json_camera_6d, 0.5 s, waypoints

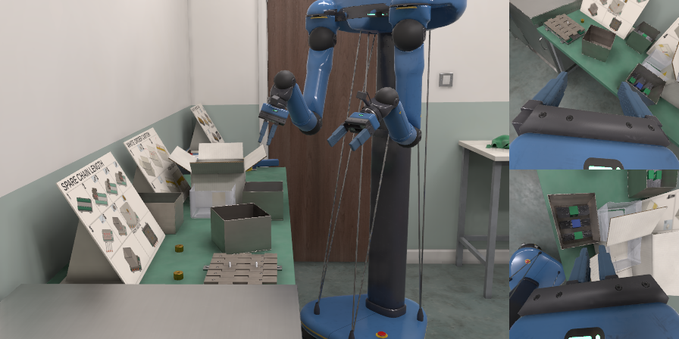R 35 -101 1868, -32 95 -6, -94 -32 -6, 19. L 273 -82 1654, -69 66 -30, -52 -16 84, 94. Base. Camera 512, -1 -98 -19
{"right": {"position": [0.035, -0.101, 1.868], "rotation": [0.075, -0.035, -0.997, -0.945, -0.323, -0.059], "gripper": 0.019}, "left": {"position": [0.273, -0.082, 1.654], "rotation": [-0.501, -0.738, -0.452, -0.522, -0.159, 0.838], "gripper": 0.094}, "base": [0.000, 0.000, 0.000]}

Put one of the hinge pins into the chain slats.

{"right": {"position": [0.035, -0.101, 1.867], "rotation": [0.075, -0.035, -0.997, -0.945, -0.322, -0.060], "gripper": 0.019}, "left": {"position": [0.273, -0.081, 1.653], "rotation": [-0.501, -0.737, -0.453, -0.521, -0.160, 0.838], "gripper": 0.094}, "base": [-0.067, -0.068, 0.000]}
